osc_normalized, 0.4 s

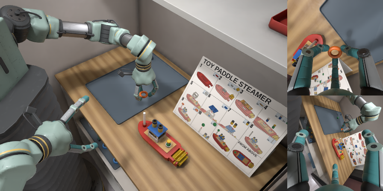R 369 -36 327, 7 84 -53, 96 8 26, 142, tips 0 -82 147, 71 41 147, -71 41 147. L 485 285 148, -1 0 -100, -67 74 0, 35, tips 0 25 147, 23 -13 147, -22 -13 146. Base. Camera 660 -371 881, -17 65 -74, 97 25 -1

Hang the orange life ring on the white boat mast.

[0.001, -0.005, 0.000, 0.000, 0.000, 0.000, -1.00, 0.000, 0.000, 0.000, 0.000, 0.000, 0.000, 0.000, 0.000, 0.000, 0.097, -0.375, 0.080, -0.009, 0.000, 0.280, 0.72, 0.000, 0.000, 0.000, -0.007, -0.003, 0.000, -0.005, 0.009, 0.002, 0.000, 0.000, 0.000]
